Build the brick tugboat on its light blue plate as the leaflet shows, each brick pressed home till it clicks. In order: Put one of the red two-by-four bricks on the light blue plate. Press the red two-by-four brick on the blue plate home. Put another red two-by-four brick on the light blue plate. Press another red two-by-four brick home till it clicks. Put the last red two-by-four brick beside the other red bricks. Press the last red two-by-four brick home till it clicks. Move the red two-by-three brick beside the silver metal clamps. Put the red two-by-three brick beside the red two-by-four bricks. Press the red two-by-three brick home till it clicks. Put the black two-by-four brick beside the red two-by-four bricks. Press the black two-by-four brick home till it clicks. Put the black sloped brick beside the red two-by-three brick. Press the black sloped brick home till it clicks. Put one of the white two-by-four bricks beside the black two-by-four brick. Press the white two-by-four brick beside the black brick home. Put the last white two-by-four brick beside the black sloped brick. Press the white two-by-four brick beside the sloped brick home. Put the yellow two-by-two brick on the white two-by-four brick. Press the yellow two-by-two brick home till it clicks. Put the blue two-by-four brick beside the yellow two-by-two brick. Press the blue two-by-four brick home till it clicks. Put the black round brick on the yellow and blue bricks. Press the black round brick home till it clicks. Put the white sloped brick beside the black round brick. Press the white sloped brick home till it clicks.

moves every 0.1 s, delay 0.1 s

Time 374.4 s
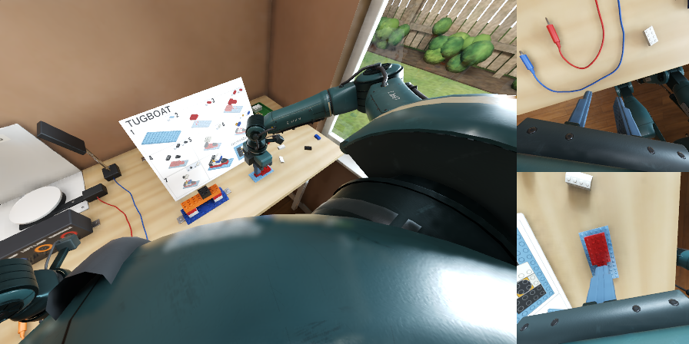C553 R498637351500600500560500420000e565549342 L415623252501600499600500509038e373535198 E463554

R500513500502500499500
R501515499
R501516499499500500500
R501516499495500501500
R501517499497500501500
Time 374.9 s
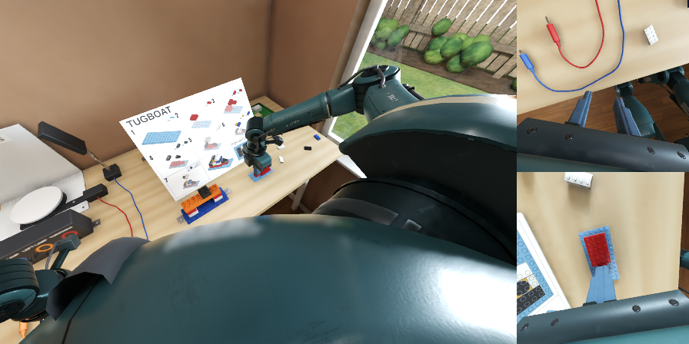C553 R497637352499600500560500420000e565550343 L415624252500600500600500509038e373536199 E463554

R501517499500500499500
R501517500501500499500
hold
hold
R501508499e497500501
R501499500e501494501
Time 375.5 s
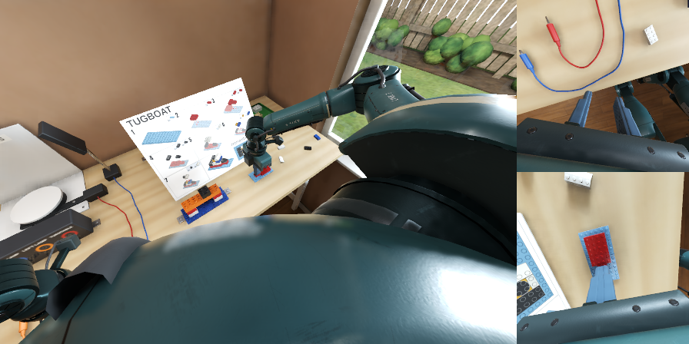C553 R497637352500600501560501420000e565550343 L415624252500600500600500509038e373536199 E463553

R503489501499498500500
R508480505500496500500
R520479512500492500500
R532484520500488500540
R540490525500485500540
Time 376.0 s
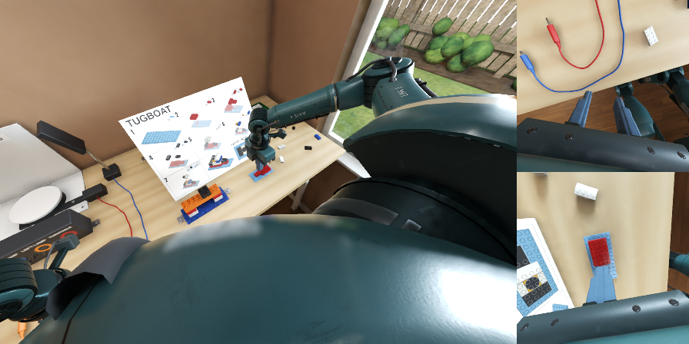C553 R504630354500600500566500425000e573544340 L415623252501600500600499509038e373535198 E463553

R542493526500484500540
R543496527500483500539
R543499527500483500500
R543502526500484500500
R544503527500484500500
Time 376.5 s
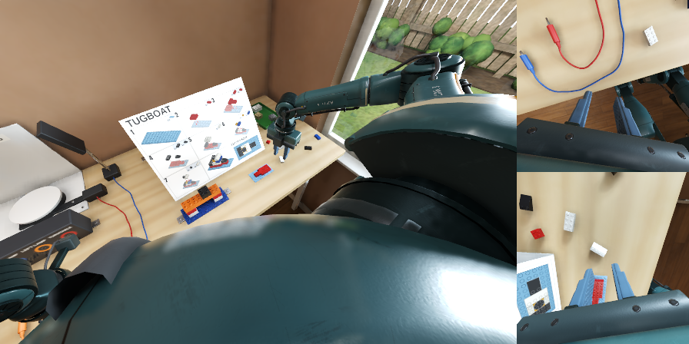C553 R525628368500600500585500447040e586542333 L415623252501600500600499509038e373535198 E463554

R543504527500483500500
R543505527500483500500
R541506525500483500500
R540508524500484500500
R532511519500487500500
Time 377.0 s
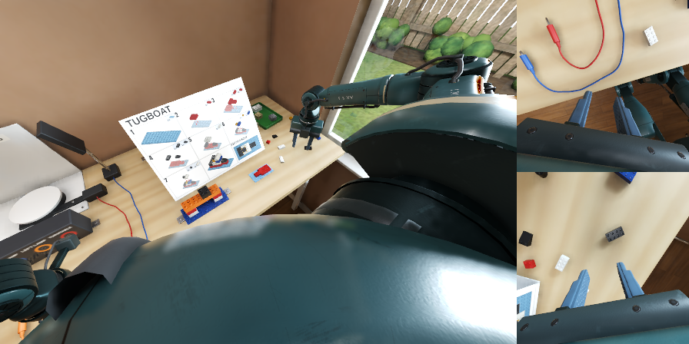C553 R548630381499600500597501474047e591542330 L415623252501600500600500509038e373535198 E463554

R524511515501490500500
R512508508501494499500
R504503503
hold
R501500500500500500500
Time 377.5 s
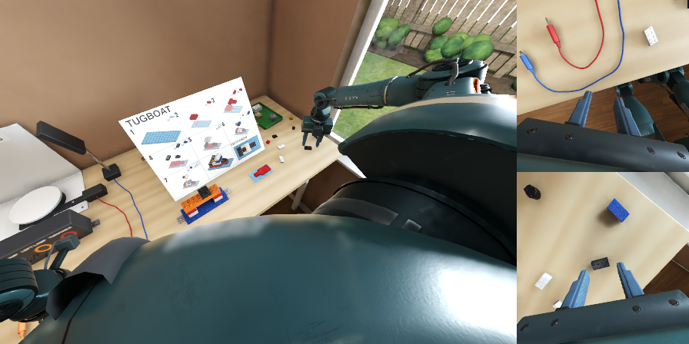C553 R556634387500600500599500486047e590543330 L415623252501600499600500509038e373535198 E463554

hold
hold
R498507503500497500500e493500506
R497515505500495500500
R497518505500496500500
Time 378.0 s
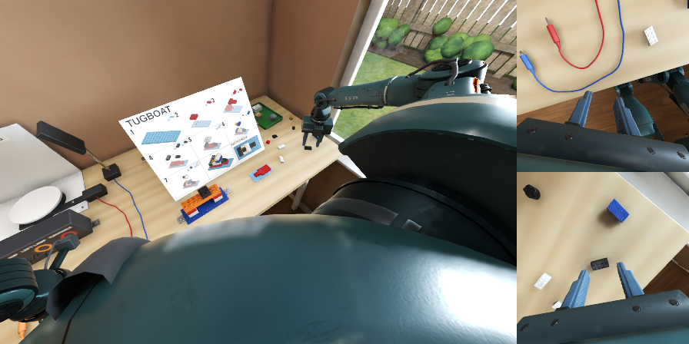C553 R556636387500600500599500489047e588543332 L415623252501600500600500509038e373535198 E463554

R499518501
R500512500
hold
hold
hold
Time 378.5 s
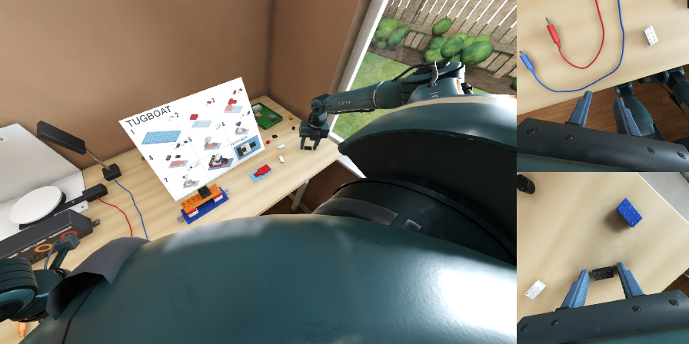C553 R555641388499600500600501491047e586545333 L415623252501600500600500509038e373535198 E463554

R500499500
R500496499
R500495500
hold
hold
R500500500
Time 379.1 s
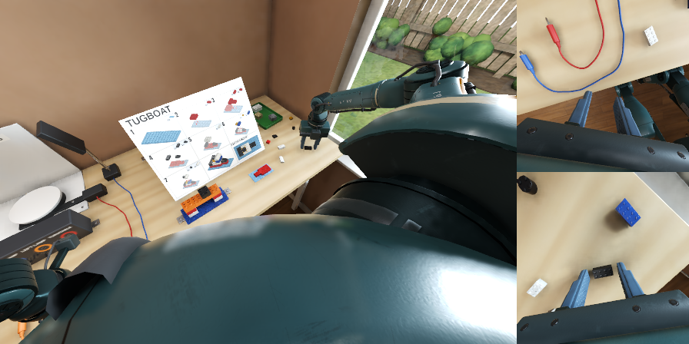C553 R555640388500600500600500491047e587544333 L415623252501600499600500509038e373535198 E463554

R500500500500500500460
R500500500500500500460
R500500500500500500460
R500500500500500500465
hold
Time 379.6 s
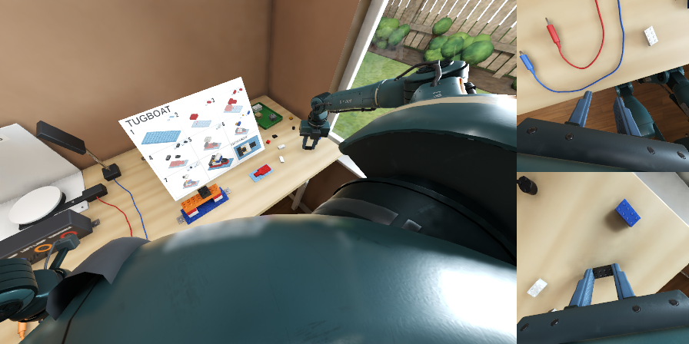C553 R555639388500600500600500491031e586544333 L415623252501600499600500509038e373535198 E463554

R500500500
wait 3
R499490499501497500500
R496481498501493499500
R491478494501484499500
R485481491501475498500
R481485488502469498500
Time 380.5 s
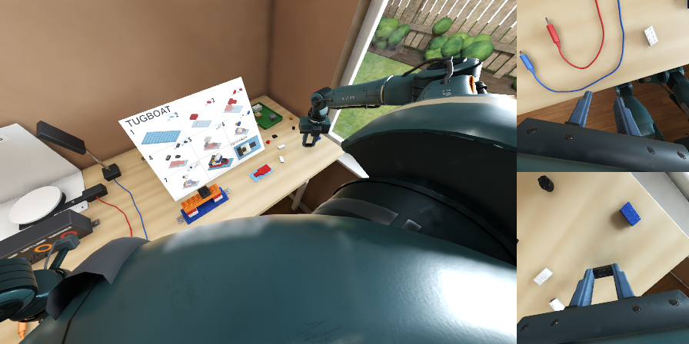C553 R553632386501600502600499508031e590541330 L415623252501600499600500509038e373535198 E463554

R478488486502467499500
R476491485503467499500
R476493485503467499500
R476494484503467500500
R476496484503467500500
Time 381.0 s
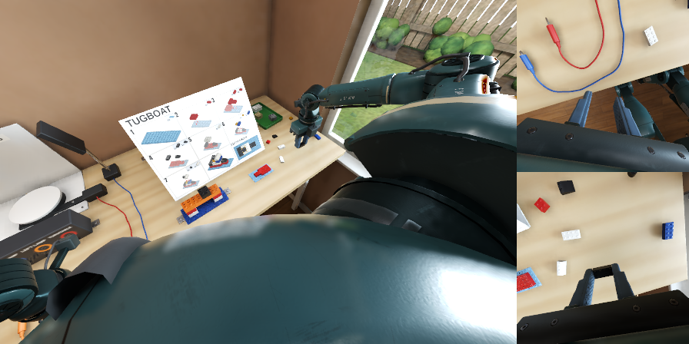C553 R541627379501600509578494562031e592540329 L415623252501600499600500509038e373535198 E463554

R475497484503466501500
R474498484503466501500
R475499484502467502500
R475500484502467502500e496498504
R475501484502467502500
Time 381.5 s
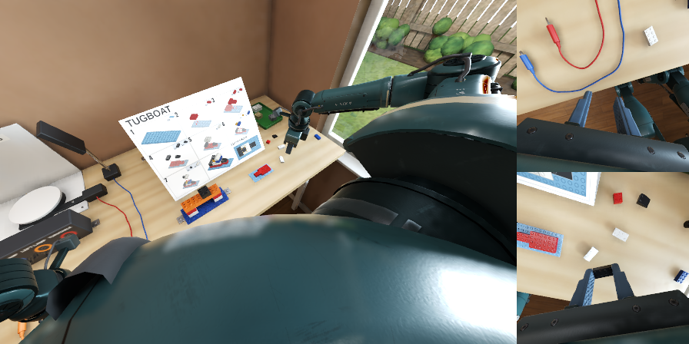C553 R528626371493599513529490595031e591540330 L415623252501600499600500509038e373535198 E463554

R475502484503466503500
R475505483502466503500
R475506484502467503500
R476508485501468503500
R479510486501468503500
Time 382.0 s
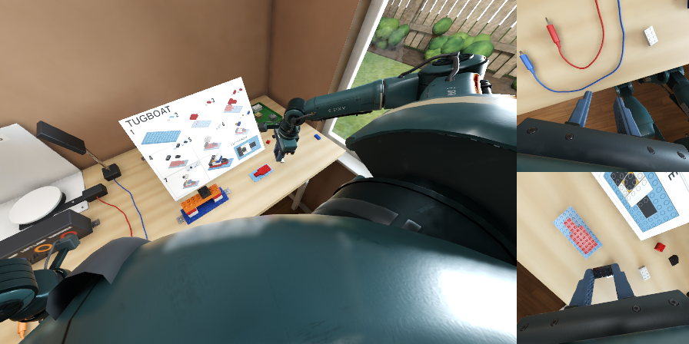C553 R515628362482598509470485594031e588542332 L415623252501600499600500509038e373535198 E463554

R485514490501474503500
R490516494500482502500
R496512497500491501500
hold
hold
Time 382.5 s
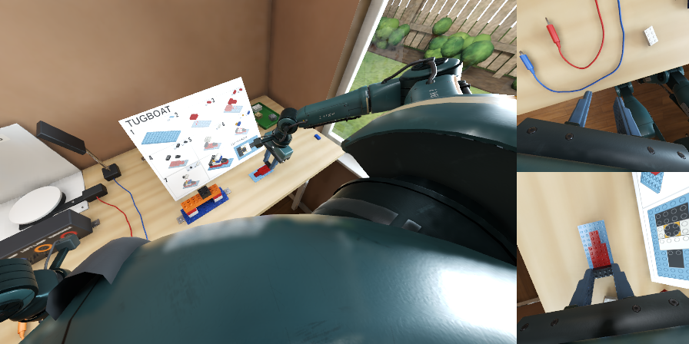C553 R509634358476597503441483579031e584544334 L415623251501600499600500509038e373535198 E463554

R500500500500500500500
R500500500
hold
R499501500
R498502500
R499504500
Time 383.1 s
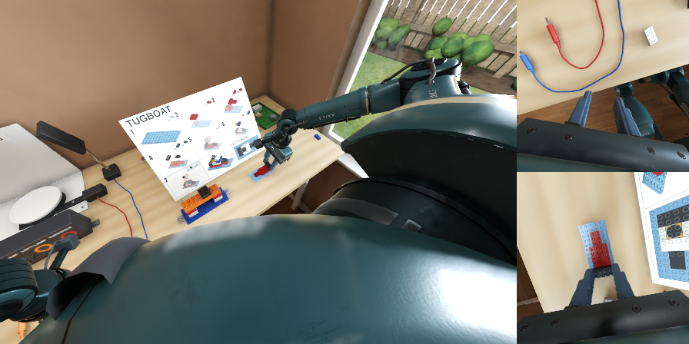C553 R509634358476597503441483579031e584544335 L415623252501600499600500509038e373535198 E463554

R500506500500499500500
hold
R500502500
hold
L500500500
R500502500500500499500
R500501500499501498500
R500500500499501497500
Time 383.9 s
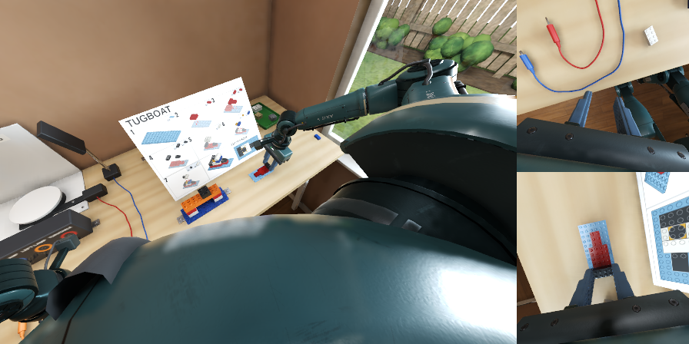C553 R509635358477597503440484578031e583544335 L415623251501600500600500509038e373535198 E463554

R499500501
R498500501500500499500
R498500500500500499500
R497500499e496496503
R498500499499500499500e495498503
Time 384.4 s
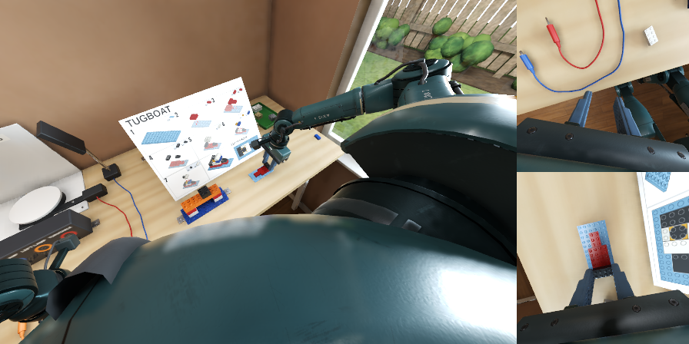C553 R508635358480598502440486579031e581544336 L415623251501600499600500509038e373535198 E463554

R498500500499499499500e497499502
R499501500499499499500
R500503500500500498500
R500504500500501494500
R500506500499501489500
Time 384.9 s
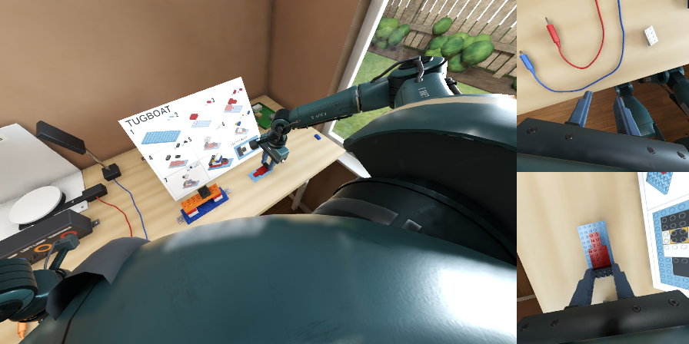C553 R507635358483598501440488579031e578544338 L415623252501600500600500509038e373535198 E463554

R499507500499501487500
R499507500499501488500
R500507500
R500507500499500497500
hold
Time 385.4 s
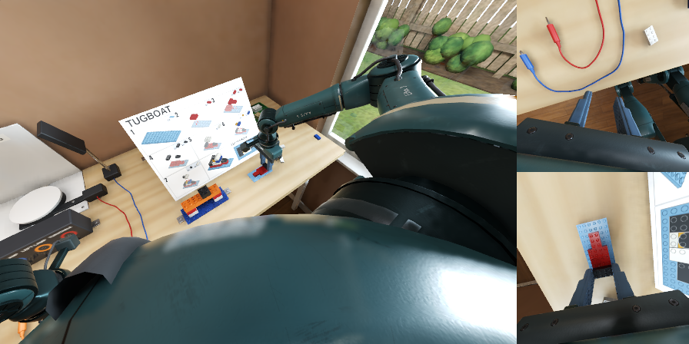C553 R507636359499600500440499580031e570545342 L415623252501600500600500509038e373535198 E463554

hold
R501503500500500500510
R500501500
R499498500
hold
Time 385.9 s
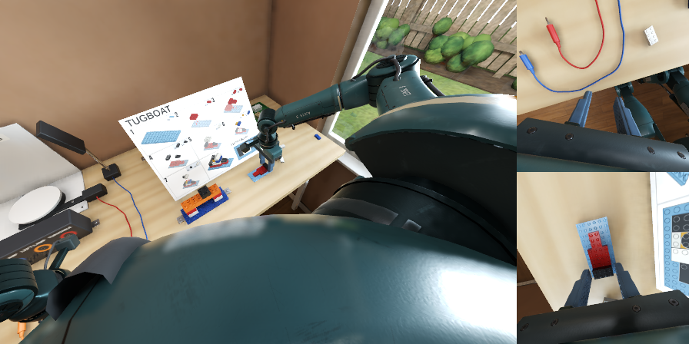C553 R507636358500600500440500580041e570545341 L415623251501600499600500509038e373535197 E463554

R500494500
R500491501
R500492500
R500497500
hold
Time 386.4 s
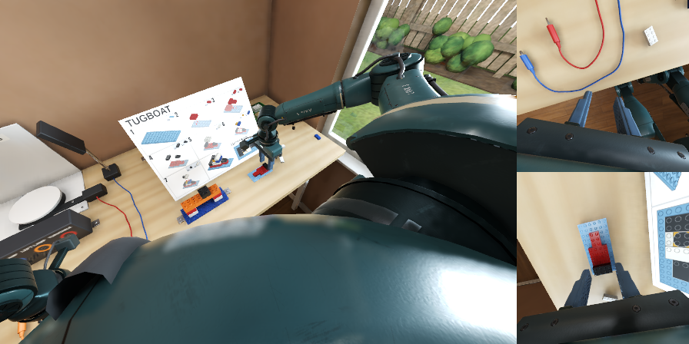C553 R507633358500600500440500580041e571544341 L415623251501600500600500509038e373535197 E463554

R500500500500500500472
hold
R500500500
hold
hold
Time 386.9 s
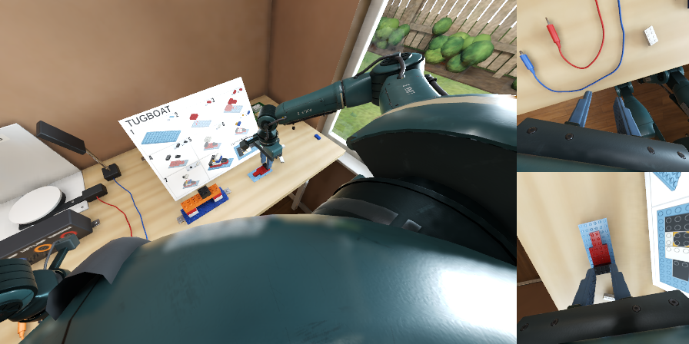C553 R507633358500600500440500580016e571544341 L415623251501600499600500509038e373535197 E463554

hold
R500501500
R500506500
R500511500
R501513500498500501500
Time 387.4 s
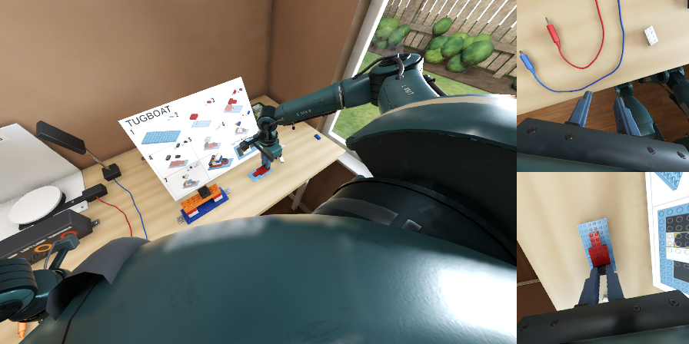C553 R507635359500600500440500580013e571544341 L415623252501600500600500509038e373535198 E463554

R501515500
R501516500500500499500
R501516500503500498500
R501517500
R501517500499500500500
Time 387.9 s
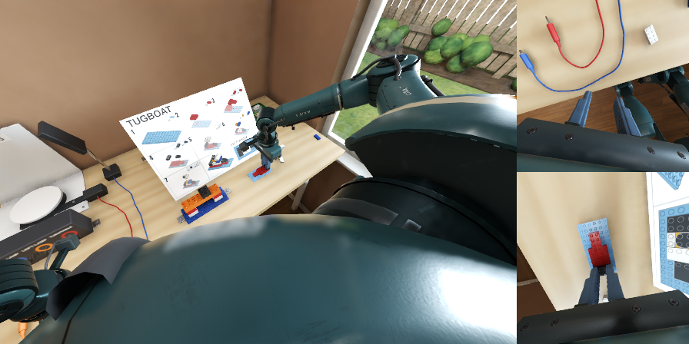C553 R506635359501600502440499580013e570545342 L415623252500600500600500509038e373535199 E463554

R501517500498500501500
hold
hold
R501519500
R501521500499500500500
hold
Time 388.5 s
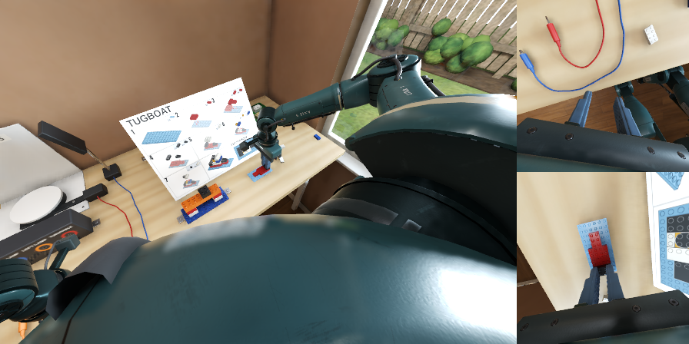C553 R506635360500600501440499580013e570545342 L415623252500600500600500509038e373535199 E463554

hold
R501510500
R501500500499501500500
R505493499499503500500
R510487498500507500500
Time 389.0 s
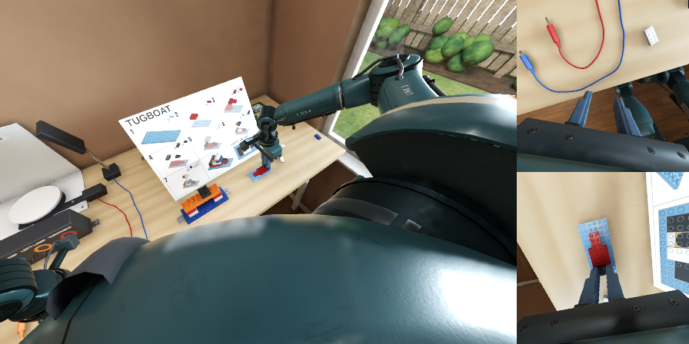C553 R508633358501600500441501581013e572544340 L415623251501600499600500509038e373535197 E463554

R515487498500516500500
R519491500500524500518e518492492
R521493502500530500500e519492491
R522493504500532500500
R522494507500533500500
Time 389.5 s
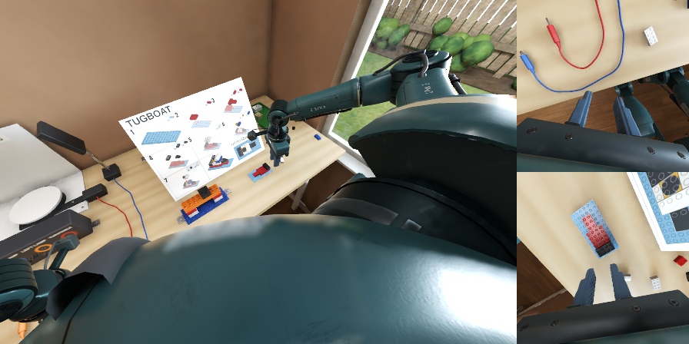C553 R517629359500600500480500598031e581541336 L415623251501600499600500509038e373535198 E463554

R522495511501533500500
R520497514501533500500
R519497516500533500500
R517498518500533500500
R515499520500533499500
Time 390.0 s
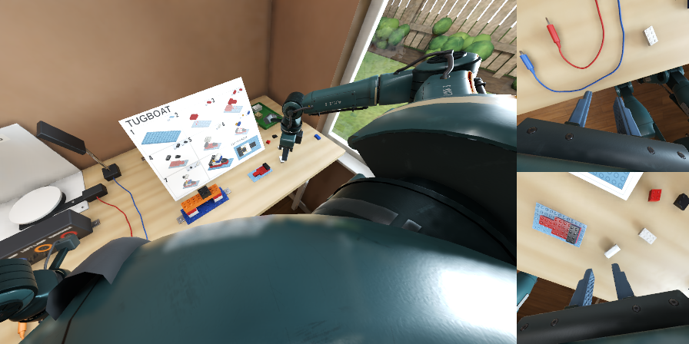C553 R527627366499600500539500592031e588540332 L415623251501600500600500509038e373535197 E463554

R513500521500533499500
R511501522500533500500
R509501523501532500500
R507501524501532500500e492499506
R505502524500533500500
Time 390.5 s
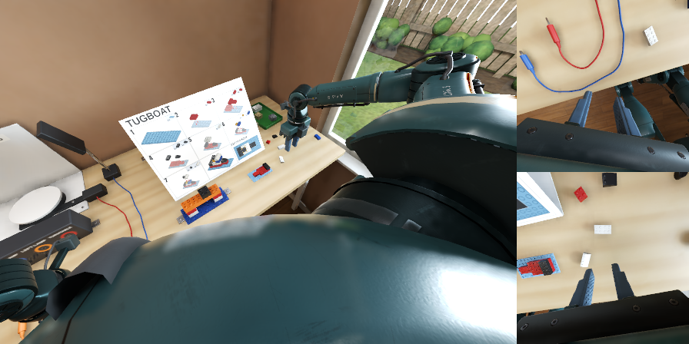C553 R533627377500600500584500555031e586541334 L415623251501600500600500509038e373535197 E463554

R503503525500533500500
R502504524501532499500
R500504524501533499500
R497505524501533500500
R495505524500533500500
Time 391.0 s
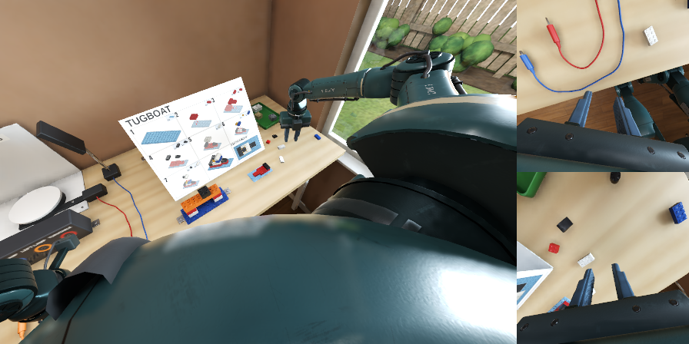C553 R533628390500600500600500498031e578543338 L415623251501600500600500509038e373535197 E463554

R492505524500533500500
R490505522501533499500
R487506520501532499500
R485506518501533500500
R483507516501533500500e471506508
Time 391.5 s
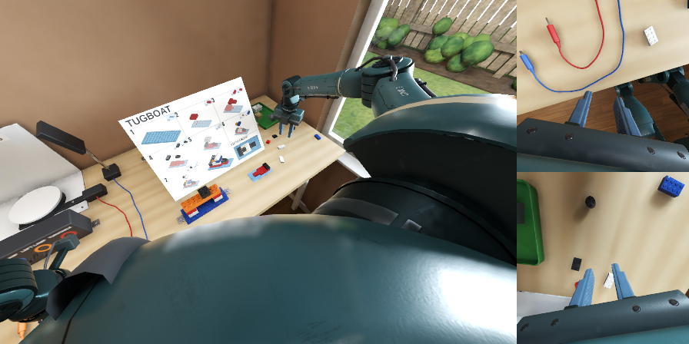C553 R527631401500600500582500442031e565547343 L415623251500600500600500509038e373535197 E463554

R481506514501532500500
R480505511501530500500
R483505507500525500500
R490503504500515500500
R496501502500506500500
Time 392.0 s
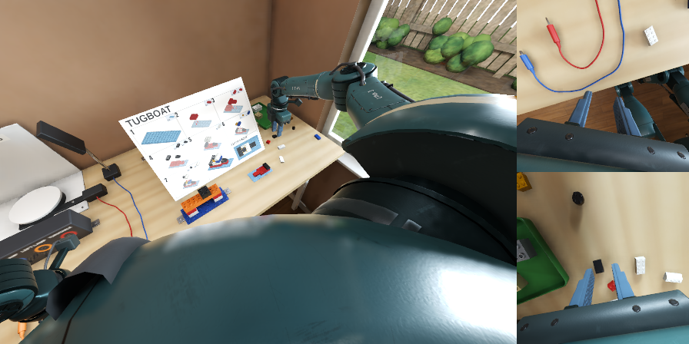C553 R519634406500600500547500412031e553550345 L415623251501600499600500509038e373535197 E463554

hold
hold
R501505503500495500500
R501511506500492500500
R500518505500493500500
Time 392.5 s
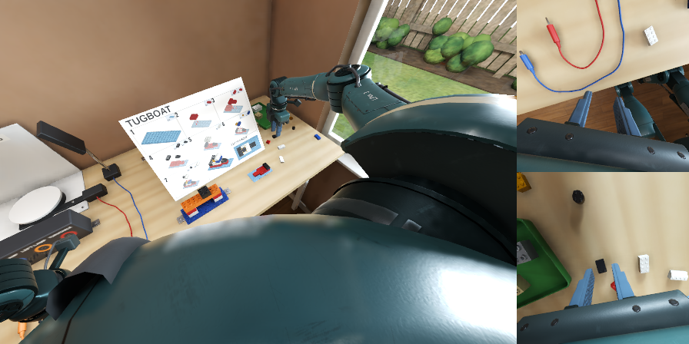C553 R519636407500600500551500414031e550552345 L415623251501600500600500509038e373535198 E463554

R500520502
R501514500
R500506500
hold
hold
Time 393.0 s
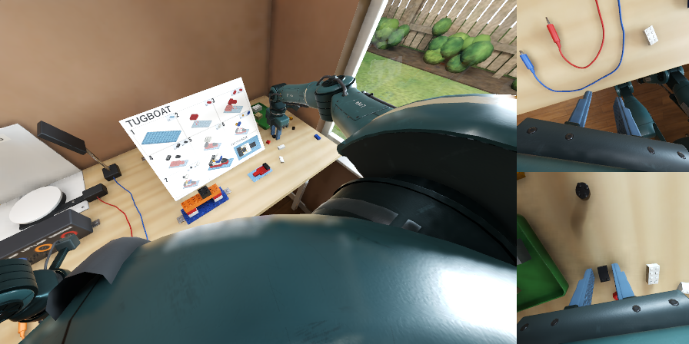C553 R519641408499600500553501415031e546556345 L415623252501600500600500509038e373535198 E463554

R500501500500500499500
R500499500
R500498500
hold
hold
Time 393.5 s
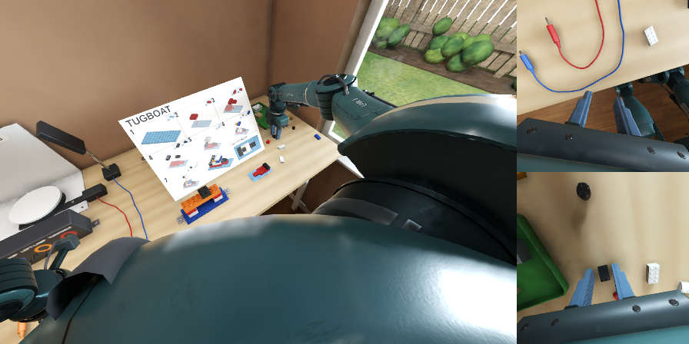C553 R519640408500600500553500415031e546555345 L415623251501600499600500509038e373535198 E463554

hold
R500500500500500500469
hold
hold
hold
hold
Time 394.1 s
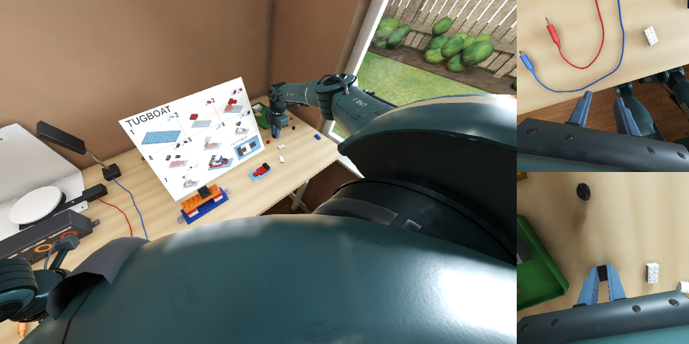C553 R519640408500600500553500415015e547555345 L415623251501600500600500509038e373535197 E463554

hold
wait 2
R504493498500497500500
R509486495500493500500
R514483491499484500500
R516486487497476501500
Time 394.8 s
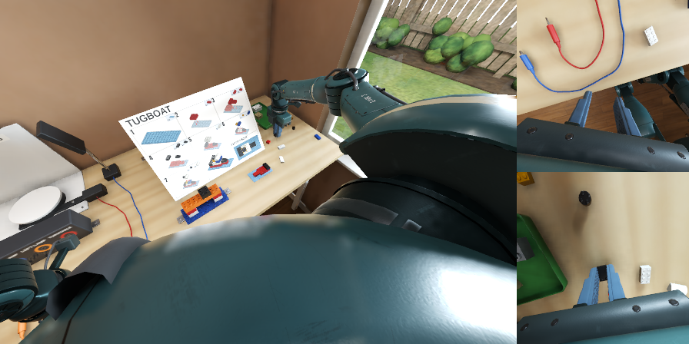C553 R522636406500600500562500422015e554551345 L415623251501600500600500509038e373535198 E463554

R517487483497470500500
R515488479497468500500
R512488476497467499500
R509489474497467499500
R505491472497467499500
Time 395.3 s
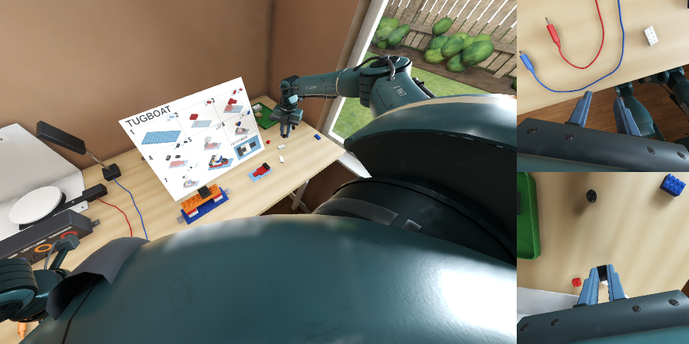C553 R529629395502600497595497468015e569545342 L415623251501600499600499509038e373535198 E463554

R503492471497467499500
R500493472497468498500
R498494472497468498500e512492495
R496495471497467498500e509492496
R494496471498467498500
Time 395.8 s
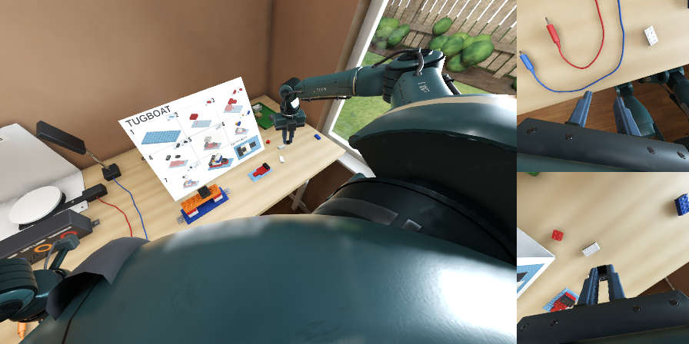C553 R529626380508600496596493527015e578541338 L415623251501600499600500509038e373535197 E463554

R492497471499467498500
R490498472499467498500
R489498473499467498500
R487499474499468498500
R485500474499468497500
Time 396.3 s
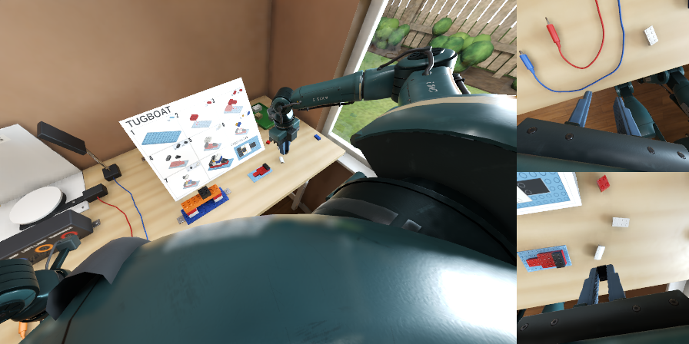C553 R524625366513599501564490576015e580541337 L415624251501600499600500509038e373535198 E463554

R483501475500467497500
R482502476500467498500
R481503478500467498500e489499506
R479504480501467498500e483499508
R476504483502467499500
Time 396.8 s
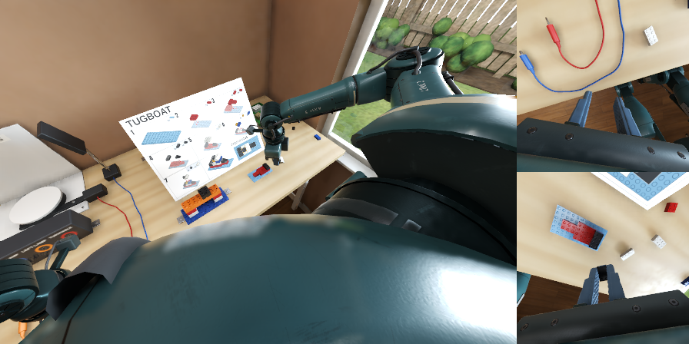C553 R514626354515598511509487599015e574540340 L415623251500600500600500509038e373535198 E463554

R475506485502467499500
R474508488501467499500
R473509493502468499500
R474510497502469499500
R477510501502474499500
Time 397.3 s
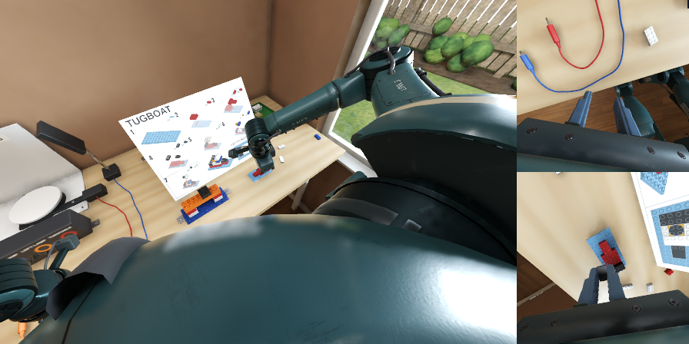C553 R501630349507597522453484587015e564543344 L415623251501600500600500509038e373535198 E463554

R481510504501481500500e484502504
R489506503500490500500e489498503
Re497499501
R500500500
hold
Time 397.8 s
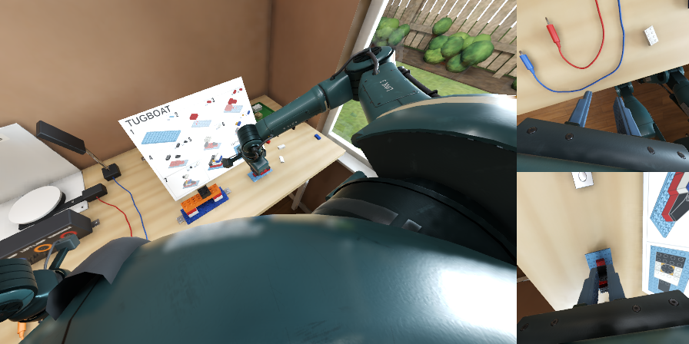C553 R496632350504597524438484577015e559543345 L415623251501600499600500509038e373535198 E463554

hold
R500501500
R501503500501501501500
R501507500
R501510500
R500509500
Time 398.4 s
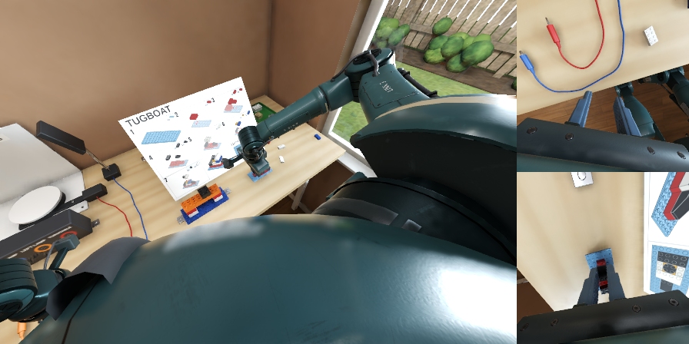C553 R496634350503597525439482577015e559544345 L415623251501600500600500509038e373535197 E463554

R500507500
hold
hold
hold
R500501500497501499500
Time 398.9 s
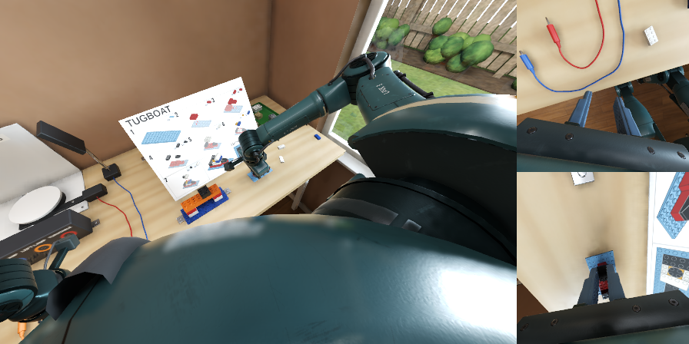C553 R496636350503597525439482577015e559545345 L415623251501600500600500509038e373535198 E463554

R500500500495501499500
R499500502496501499500
R499500503498500500500
R500500503499500501500
R501500502499500502500
